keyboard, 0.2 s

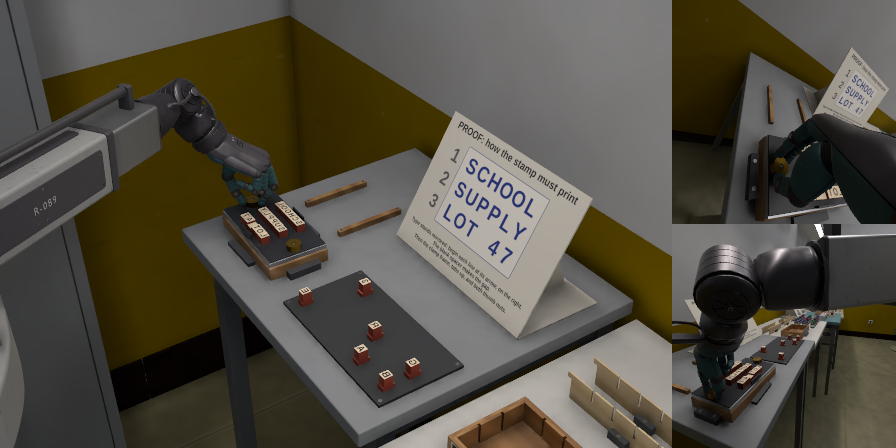R -185 911 1440, -1 100 1, 100 1 2, 16, tips 9 31 121, 24 61 122, 6 64 122, -8 31 75, -17 31 66. Base. Camera 963, -2 56 83, 100 4 0

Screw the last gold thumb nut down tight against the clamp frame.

> d1 f1 e25 x16 thumb 2 -1 1 index 0 1 1 ring 0 -1 -3 little 1 0 -4
